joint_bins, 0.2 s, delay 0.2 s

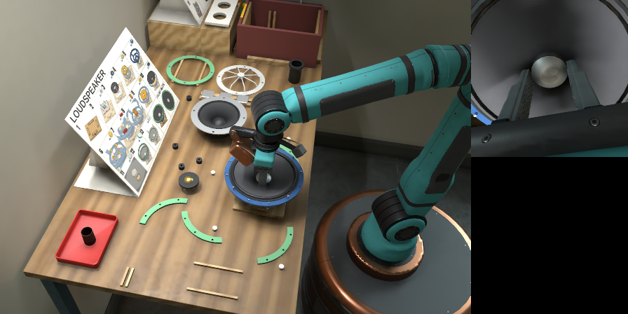R joints -19 -12 117 0 75 19, 498 153 906, 0 0 -100, 0 100 0, 40. Base. Camera 448 965 1848, 11 -67 -73, -98 -18 3

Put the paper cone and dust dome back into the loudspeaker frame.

128 128 128 128 128 128 74 128 128 128
